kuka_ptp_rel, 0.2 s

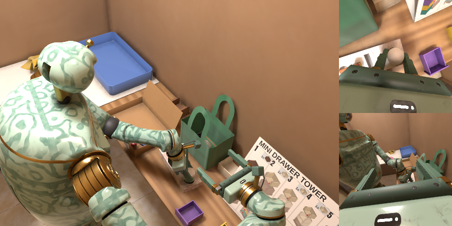R joints 32 64 -8 94 -63 110 -106, 401 -306 382, -11 99 -7, 99 11 0, 110. L joints 37 -10 -55 89 45 -112 -116, 443 -119 74, 36 -22 -91, -53 -85 0, 41. Torso joints 348. Base. Camera -27 -767 1180, 36 62 -70, 88 -48 2

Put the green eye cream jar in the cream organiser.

L: PTP_REL {A1 0.19, A2 -0.16, A3 -0.04, A4 -1.24, A5 0.21, A6 0.53, A7 -0.33}
L: GRIP(35.1)
